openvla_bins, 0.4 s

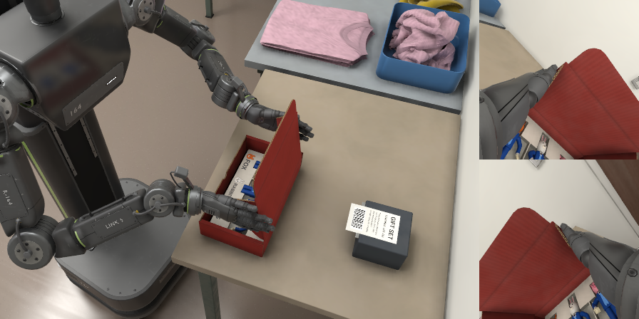R 31 69 985, 82 -43 38, 57 72 -40, 24, tips 47 88 62, 22 119 84, 3 129 85, -15 122 81, -34 104 70. L 94 -49 1078, 17 79 -59, -98 5 -21, 25, tips 46 -87 62, 23 -120 81, 3 -129 86, -14 -121 83, -33 -104 71. Base. Camera 1760, 0 -62 -79

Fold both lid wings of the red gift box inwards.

105 132 147 126 138 118 79 127 128 129 129 128 127 128 128 128 128 126 128 128 127 129 106 132 148 121 137 122 79 128 128 129 128 128 128 128 128 128 127 127 126 128 128 128 128 128 128
